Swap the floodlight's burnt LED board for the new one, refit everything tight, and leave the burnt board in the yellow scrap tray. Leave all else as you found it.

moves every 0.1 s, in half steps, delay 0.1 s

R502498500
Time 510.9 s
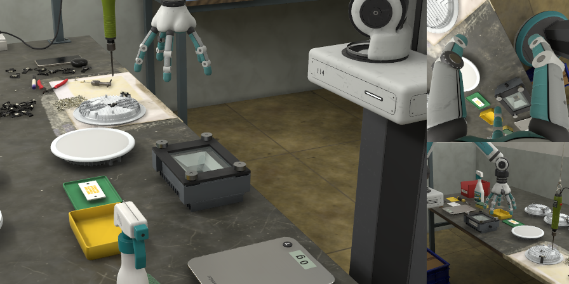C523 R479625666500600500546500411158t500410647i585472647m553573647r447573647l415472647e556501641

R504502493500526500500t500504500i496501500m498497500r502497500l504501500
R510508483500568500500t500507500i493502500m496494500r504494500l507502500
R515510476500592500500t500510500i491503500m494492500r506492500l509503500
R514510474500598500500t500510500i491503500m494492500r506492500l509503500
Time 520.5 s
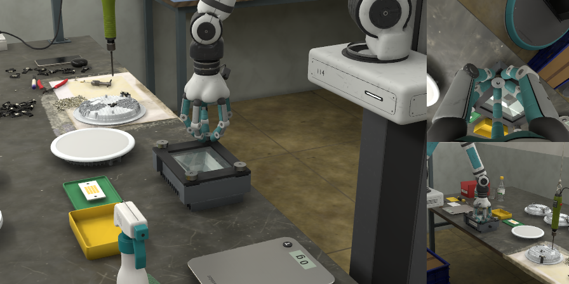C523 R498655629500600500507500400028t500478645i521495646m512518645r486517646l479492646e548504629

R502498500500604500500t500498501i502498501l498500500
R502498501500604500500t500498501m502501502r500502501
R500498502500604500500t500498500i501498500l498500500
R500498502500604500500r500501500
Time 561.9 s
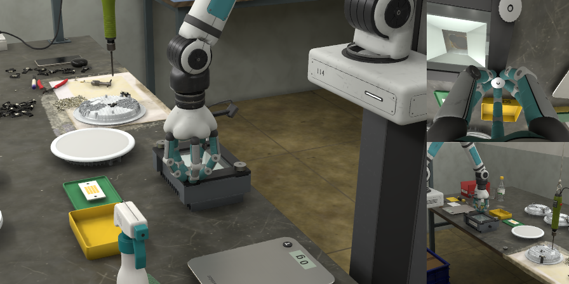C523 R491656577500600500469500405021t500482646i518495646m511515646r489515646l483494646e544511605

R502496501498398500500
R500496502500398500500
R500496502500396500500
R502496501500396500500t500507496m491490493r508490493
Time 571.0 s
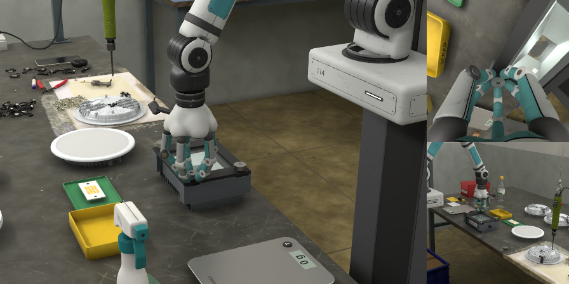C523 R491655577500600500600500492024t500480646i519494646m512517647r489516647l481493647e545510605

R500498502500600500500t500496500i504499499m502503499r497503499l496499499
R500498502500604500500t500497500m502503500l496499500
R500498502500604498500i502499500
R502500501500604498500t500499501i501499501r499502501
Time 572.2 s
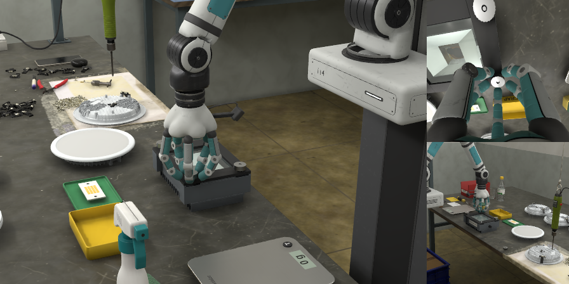C523 R491655577500600500437500422034t500475646i524493646m514520646r485521647l477492646e544510605

R500498502498604500500
R502498501498604500500
R503498503500604500500
R501500504500604500500
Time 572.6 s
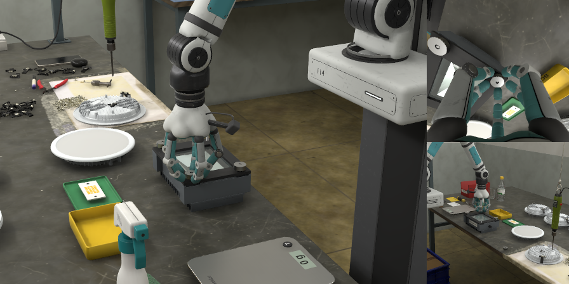C523 R491655577500600500400500490034t500475646i524493646m514520646r485521647l477492646e545510605

R500500502500604500500
R500498502500604498500
R500498502500604500500
R500498502500604500500
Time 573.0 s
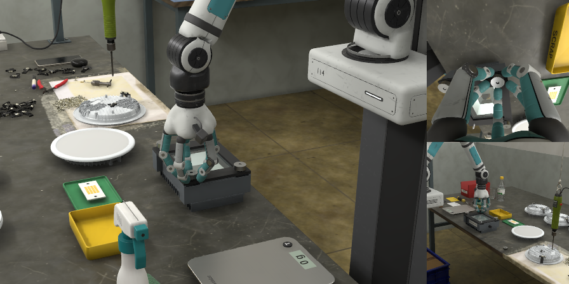C523 R491655577500600500430500571034t500475646i524493646m514520646r485521647l476492646e544510605

R502498501498604500500
R500498502498604500500
R500498502500604500500
R500498502500604500500
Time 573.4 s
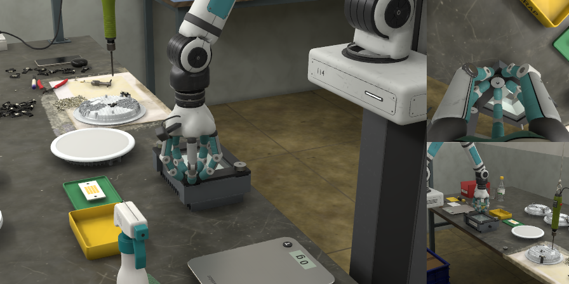C523 R491655577500600499501501600034t500475646i524493646m514520646r485521647l476492646e544510605

R500498502500604500500
R500498502500584500500
R500498502500542500500
R502498501500512500500
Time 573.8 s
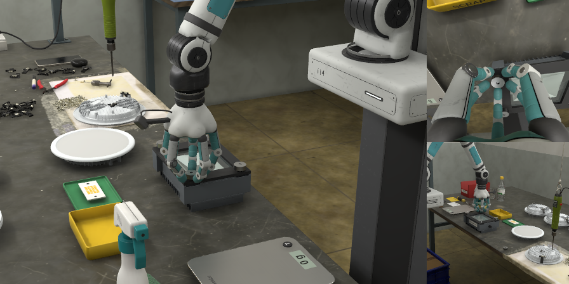C523 R491655577500600499568500573034t500475646i524493646m514520646r485521647l476492646e544510605

hold
hold
R500500502500498500500t500503500i497500500m499498500r502497499l502501500
Rt500504500i496501500m498497500r503495499l504501500
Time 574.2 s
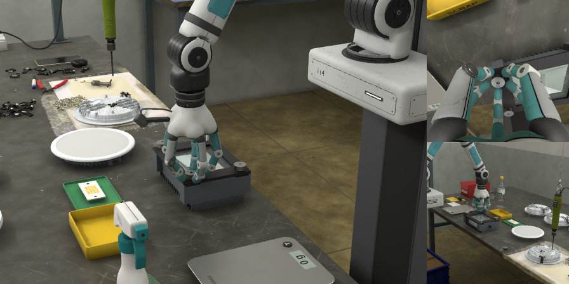C523 R491655577500600500572500569034t500475646i524493646m514520646r485521647l476492646e545510605

R500498502500498500500t500504500i496501500m498497500r503496500
R500498502500494500500t500505500i496502500m498497500r503496500l504501500
R500498502500478500500t500504500i496502500m498497500r503496500l504502500
R500498502500458500500t500504500i496501500m497496500r500500499l504502500
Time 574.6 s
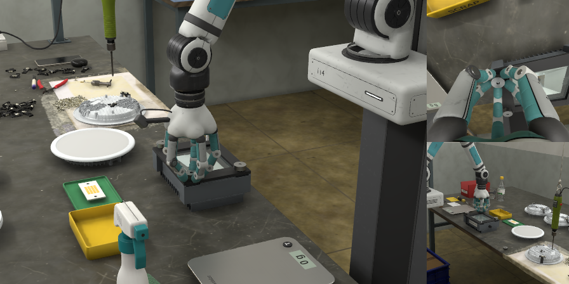C523 R491655577500600500568500573024t500481647i519494647m512517646r488516647l481494646e544510605

R500498502500432500500t500501499i497500499m499498499r502497498l502501499
R500498502498410500500t500505497i492501496m496494496r506493495l507502496
R500498502498400500500t500508495i488503493m494490493r509488493l512504493
R501498504500396500500t500509496i487504493m493489493r509488493l512505493
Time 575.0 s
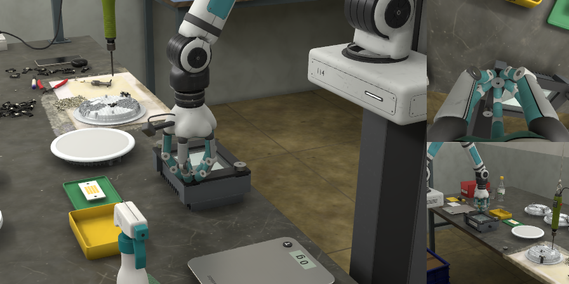C523 R491655577500600500519500598022t500482646i518494647m511516646r488515646l482493646e544510605

R500498502500396500500t500509496r509489493
R500496502500398500500i488504493m494490494
R500496502498398500500l511506493
R500498502498396500500
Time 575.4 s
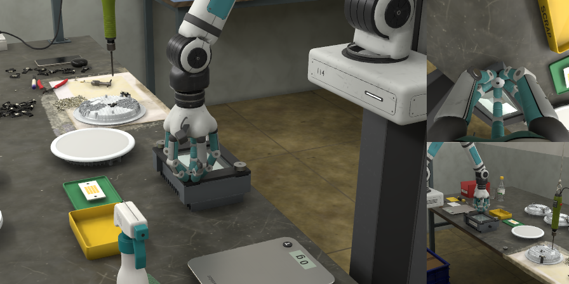C523 R491655577500600500453500588020t500482646i517494646m510515646r489515646l483493646e544510605

R500496502500396502500
R500496502500398502500
R500498502500398500500
R499496502500398500500
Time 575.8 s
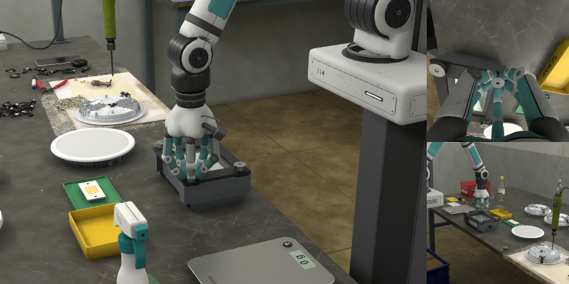C523 R491655577500600500404500529020t500482646i517494646m510515646r489515646l483494646e545510605

R499496502500398500500
R500496502500396500500
R500496502500396500500
R499498502498398500500
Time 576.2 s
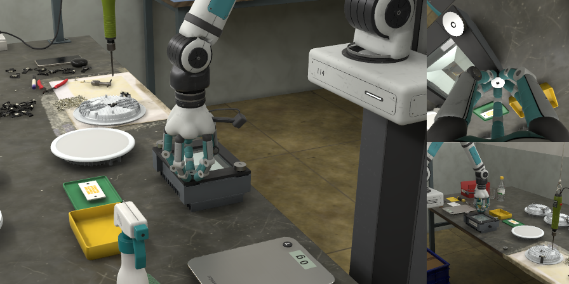C523 R491655577500600500416500445020t500482646i517494646m510515646r489515646l483494646e545510605

R499498502498398500500
R500496502500398500500
R500496502500396502500t500509495m494490494r507489494l510507494
R500498502500396502500
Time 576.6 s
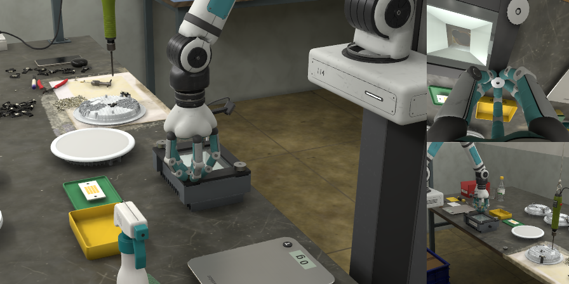C523 R491655577500600500479500402020t500482646i517494646m511515646r489515646l483494646e544510605

R500496502500398500500
R500496502500398500500
R500498502500398500500
R500496500500398500500
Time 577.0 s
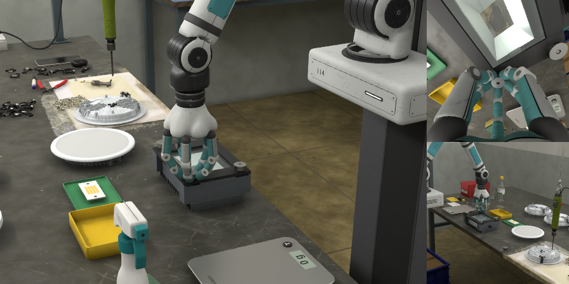C523 R491655577500600500545500411021t500483646i517494646m511515646r489515646l483494646e545510605

R500496502500396500500
R500498502498396500500
R500496502498398500500
R500496502500428500500
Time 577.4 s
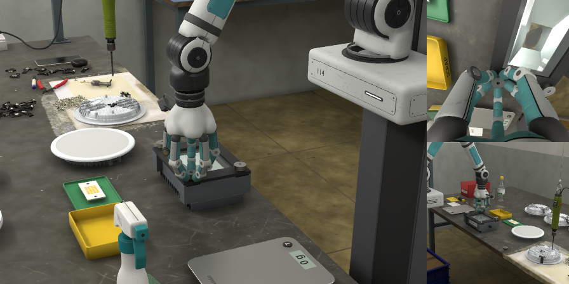C523 R491655577500600500598500478021t500483646i517494646m511515646r489515647l483494646e544510605

R500498502500470500500
hold
Rt500506497i491503495m496492496r505490495l508504496
Rt500505497i492503495m497493496r505491495l507504496
hold
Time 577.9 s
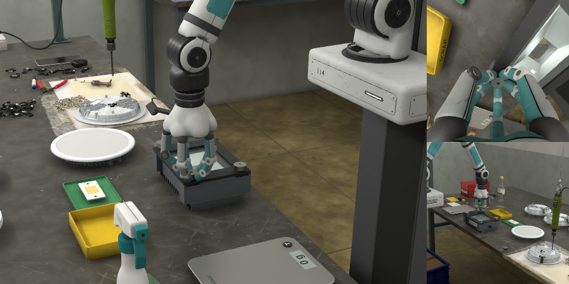C523 R491655577500600500600500500021t500482646i518494646m511515646r489515647l482494646e544510605

Ri492503496m496493496
R500496502
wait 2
Rt500504498i494502497m497495498r503494497l505503498
R500496502500504502500t500501499i499501499m499499499r501499499l501501499
R500496502500514500500t500499500i501500500m500501500r500501500l499500500
R500496502500528500500
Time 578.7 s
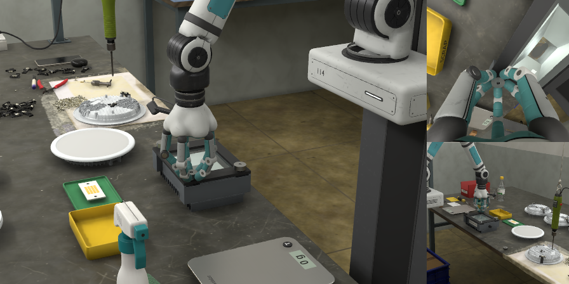C523 R491655577500600500600500498023t500481646i519494646m512516646r489516647l482494646e545510605

R501498504500558500500t500499500i501500500m500501500r499500500l499500500
R500498502500588500500t500499500m501501500l499499500
R500498502500602500500t500496500i504499500m502503500r497502500l497498500
R500500502500604500500m502503499l497499500
